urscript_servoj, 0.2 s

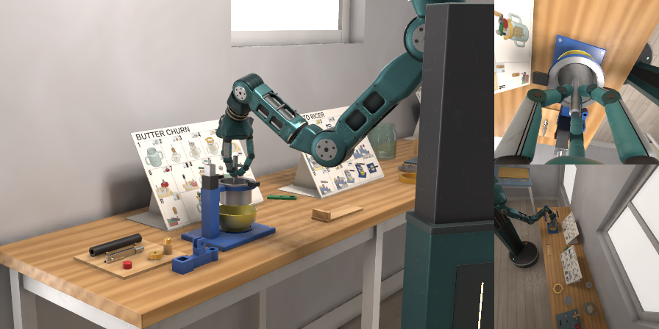R joints -50 34 93 -20 -91 -159, 444 363 181, 3 -3 -100, -93 -36 -2, 8, tips 0 -15 152, 10 6 153, -9 5 152. Torso joints 768. Base. Camera -1232 725 567, 95 -22 -21, -23 -97 0
servoj([-0.8672, 0.5979, 1.6260, -0.3431, -1.5820, -2.7746])
rq_move(242)
set_thumb([0.000, -0.015, 0.152])
set_index([0.010, 0.006, 0.153])
set_middle([-0.009, 0.005, 0.152])
set_torso([0.768])
set_base([0.000, 0.000, 0.0000])

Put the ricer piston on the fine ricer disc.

servoj([-0.8683, 0.5973, 1.6267, -0.3440, -1.5829, -2.7741])
rq_move(236)
set_thumb([0.000, -0.017, 0.152])
set_index([0.011, 0.007, 0.153])
set_middle([-0.010, 0.006, 0.152])
set_base([0.000, 0.000, 0.0003])
